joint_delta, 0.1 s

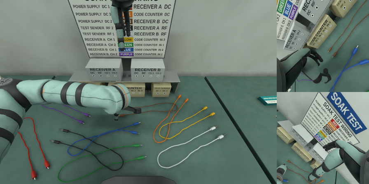R joints 145 39 -93 89 -106 95 -130, 467 42 432, 0 0 -100, 100 0 0, 81, tips 13 -10 103, 18 89 104, 3 90 105. L joints 83 45 -72 126 109 -134 149, 406 100 126, -20 16 -97, -97 -16 18, 15, tips 14 -20 90, 14 -58 92, 5 -37 63. Torso joints 228. Base. Head 0 39. Camera 154 0 551, 68 0 -74, 0 -100 0

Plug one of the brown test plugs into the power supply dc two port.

R499500500501499499502500 L558475418507477496530499t500500500i500500501m500500500 T501
